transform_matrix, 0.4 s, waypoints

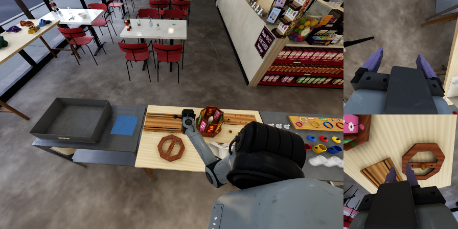R 284 -521 164, 0 0 -100, -13 99 0, 30. L 277 169 290, 18 0 -98, 0 -100 0, 94. Base. Head -66 55. Camera 190 -66 1021, 24 -52 -82, -91 -41 0
right matrix: -0.992 -0.125 -0.004 0.284 -0.125 0.992 -0.003 -0.521 0.004 -0.003 -1.000 0.164; gripper: 0.030
left matrix: 0.983 0.002 0.183 0.277 0.001 -1.000 0.003 0.169 0.183 -0.003 -0.983 0.290; gripper: 0.094
base: 0.000 0.000 0.000
head: -1.149 0.958

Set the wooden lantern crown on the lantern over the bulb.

right matrix: -0.840 -0.543 -0.001 0.350 -0.543 0.840 0.001 -0.412 0.000 0.002 -1.000 0.082
left matrix: 0.983 0.002 0.183 0.277 0.001 -1.000 0.002 0.168 0.183 -0.002 -0.983 0.290
